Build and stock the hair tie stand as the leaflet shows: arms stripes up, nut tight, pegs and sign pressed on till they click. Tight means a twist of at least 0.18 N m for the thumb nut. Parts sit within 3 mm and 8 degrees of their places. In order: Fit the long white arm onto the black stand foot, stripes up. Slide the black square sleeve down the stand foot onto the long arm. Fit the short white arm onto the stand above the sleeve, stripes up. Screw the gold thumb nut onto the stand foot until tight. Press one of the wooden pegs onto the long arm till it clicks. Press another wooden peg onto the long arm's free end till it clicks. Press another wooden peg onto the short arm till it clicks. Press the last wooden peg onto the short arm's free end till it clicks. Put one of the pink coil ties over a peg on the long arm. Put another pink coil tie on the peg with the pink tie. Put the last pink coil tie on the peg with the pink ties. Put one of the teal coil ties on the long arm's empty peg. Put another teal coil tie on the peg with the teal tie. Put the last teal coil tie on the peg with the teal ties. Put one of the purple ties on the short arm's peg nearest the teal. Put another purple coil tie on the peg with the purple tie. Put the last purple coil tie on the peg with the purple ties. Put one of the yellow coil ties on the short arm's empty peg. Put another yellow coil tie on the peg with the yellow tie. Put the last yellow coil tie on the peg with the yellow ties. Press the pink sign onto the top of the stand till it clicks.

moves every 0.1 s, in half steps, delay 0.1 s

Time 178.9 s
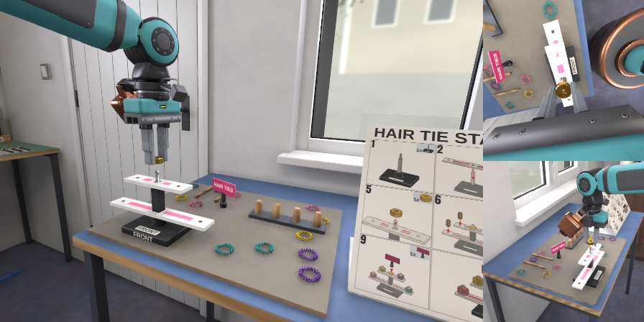C513 R455531381500600500455500410027

hold
hold
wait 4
R499500498
R499504498
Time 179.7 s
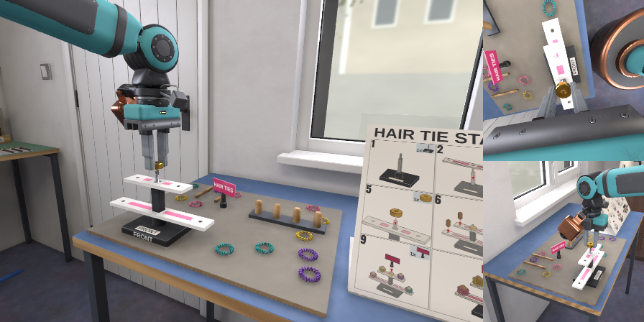C513 R455533381500600500456500410027

R499508498
R499510498
R499510498
R499512498
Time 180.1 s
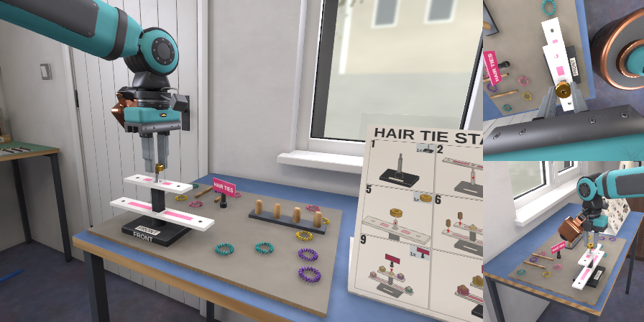C513 R455535381500600500456500410027

R497512499
R497512499
R497512499
R499512498
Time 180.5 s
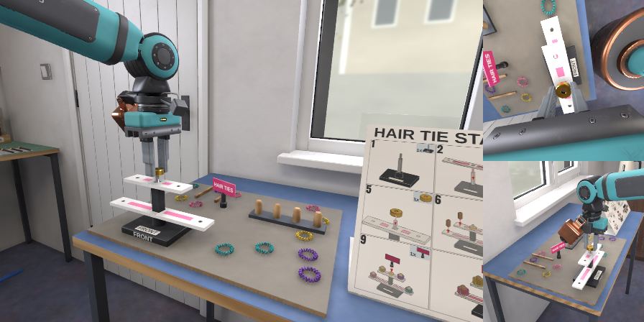C513 R455537381500600500456500410027

R499512498
R499512498
hold
R497504499
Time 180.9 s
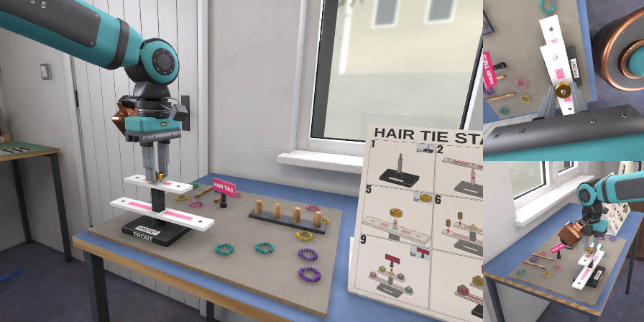C513 R456539381500600500456500410027

hold
hold
R497498499500544500500
R497498499500588500500
R497498499500624500500
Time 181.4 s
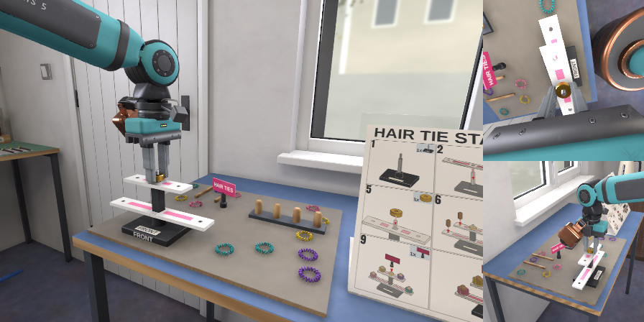C513 R456539381500600500453500412027

R496498498500638500500
R496498499500642500500
R497498498500644500500
R496498499500644500500
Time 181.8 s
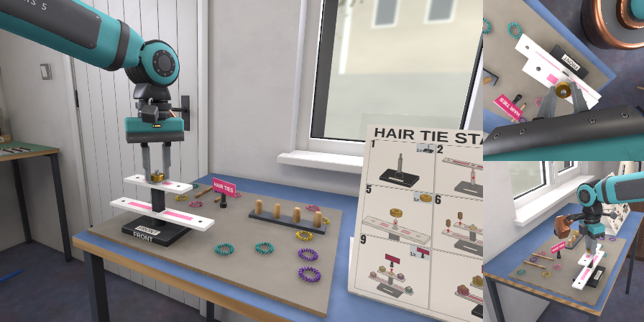C513 R455539381500600500407500463027

R496498499500644500500
R496498500500644500500
R496498501500646500500
R496498500500646500500
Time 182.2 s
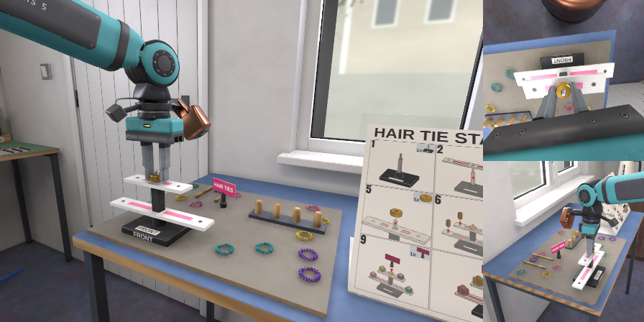C513 R455540381500600500408500540027

R497498499500646500500
R497498500500644500500
R497498501500644500500
R497498501500644500500
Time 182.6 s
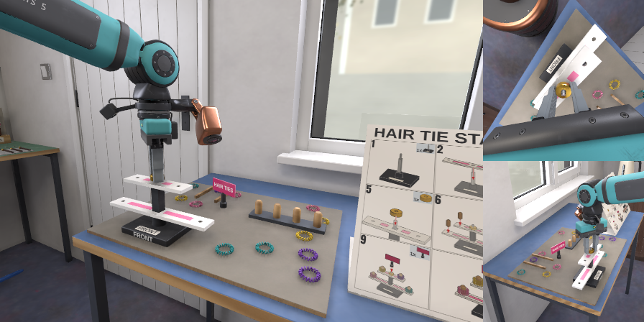C513 R455540381500600500464500593027

R498498502500644500500
R498498500500644500500
R498498500500644500500
R498498501500644500500
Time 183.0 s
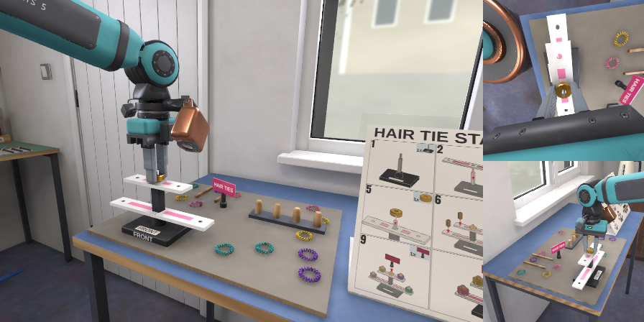C513 R455540381500600500540500591027

R498498501500644500500
R497498500500644500500
R498498499500644500500
R498498499500644500500
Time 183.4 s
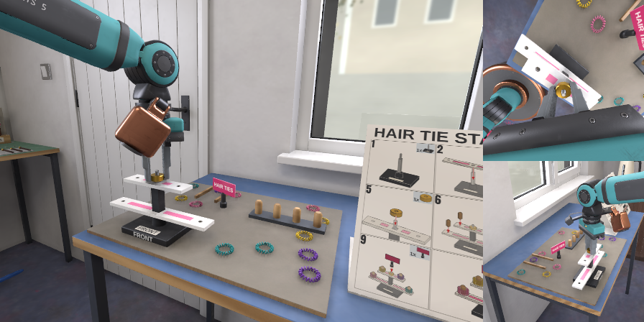C513 R455540381500600500593500536027

R498498500500638500500
R498498500500602500500
hold
hold
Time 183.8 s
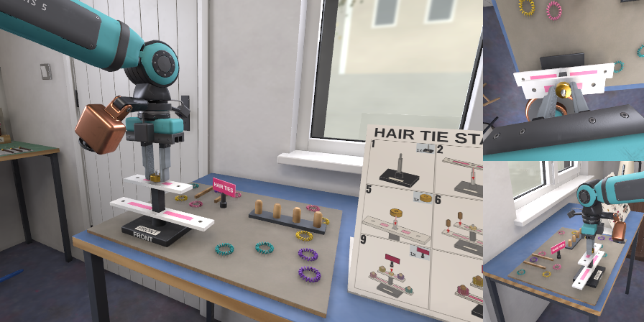C513 R455540381500600500593500464027

hold
hold
hold
R497498499500500500511
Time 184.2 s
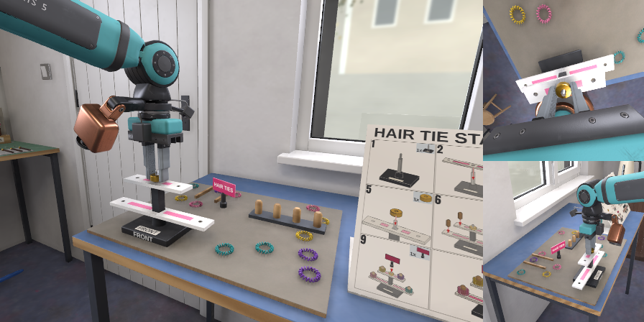C513 R455540381500600500589500454027

hold
hold
hold
R498498496500474500500
R499498498500430500500
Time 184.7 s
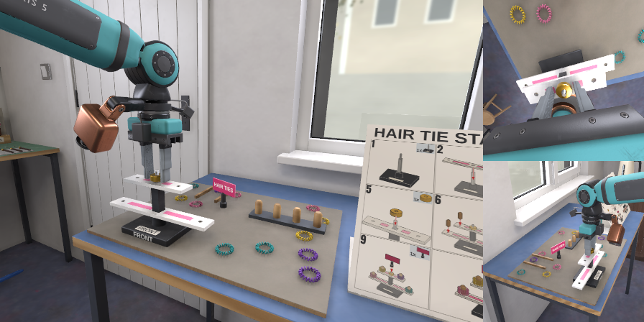C513 R455540381500600500589500454038

R499498498500388500500
R499498498500362500500
R498498498500352500500
R498498498500350500500
